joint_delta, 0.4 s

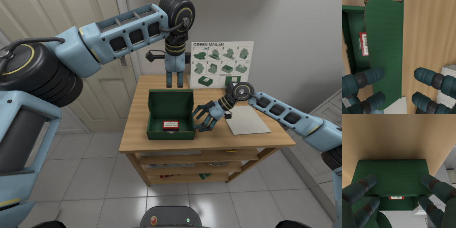R joints 66 56 -67 102 -73 69 38, 477 -126 75, 0 63 -78, -100 0 0, 60, tips 19 -38 131, 19 38 131, -19 38 131, -19 -38 131. L joints 111 6 -88 67 -85 95 61, 541 -13 248, 25 0 -97, 97 0 25, 33, tips 19 25 109, 19 -25 110, -19 -25 109, -19 25 110. Torso joints 661. Base. Head 0 47. Camera 131 -1 501, 68 0 -73, 0 -100 0

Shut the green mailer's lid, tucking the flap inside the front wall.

R497497493501487497501501t500500500i500500500m500506501r500497501 L496475503443514514470501t500501500i500500500m500500500r500500500 B500500500 E501500
